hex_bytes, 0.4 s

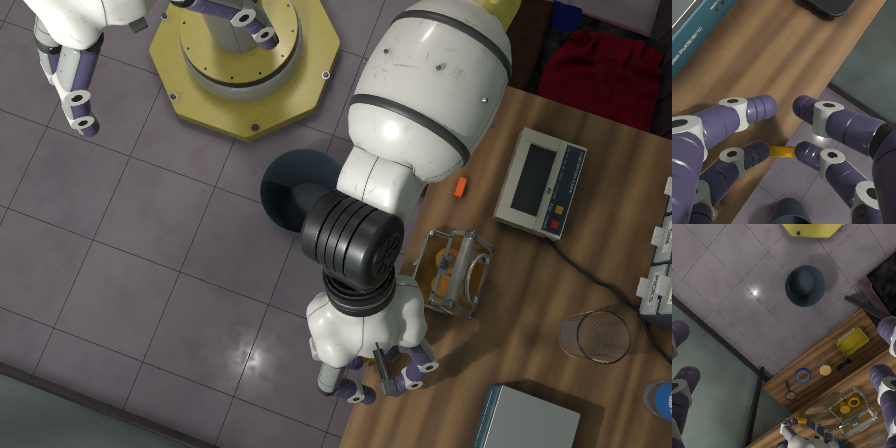R -201 626 313, 0 100 0, 88 0 47, 202, tips 29 -117 235, 29 116 235, -29 116 235, -29 -116 235. L 59 896 -65, 13 87 -47, -97 0 -25, 16, tips 29 21 232, 29 -20 232, -29 -29 235, -29 26 234. Camera 959, 0 98 18, 100 0 0

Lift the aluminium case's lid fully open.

8008018008008008000008008008008008008008008008008008008007BE8027CF8377FE79DEC6800800800800800800800800800800800800
